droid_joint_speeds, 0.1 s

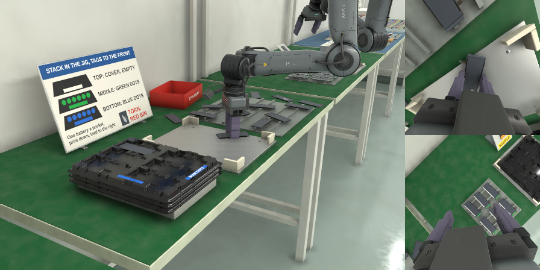R joints -2 0 28 124 2 -94 -2, 428 -459 228, 41 -23 -88, -46 -89 2, 94. L joints -13 -4 25 105 69 -92 136, 240 433 14, 0 0 -100, -78 63 0, 37. Torso joints 550. Base. Camera -451 1488 481, 57 -74 -36, -79 -61 1

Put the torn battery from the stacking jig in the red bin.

[0.03, 0.01, 0.02, -0.01, 0.00, -0.02, -0.02, 0.00, -0.40, 0.62, -0.62, 0.35, -0.14, -0.34, 0.74, 1.00, -0.004, 0.000, 0.000, 0.00]
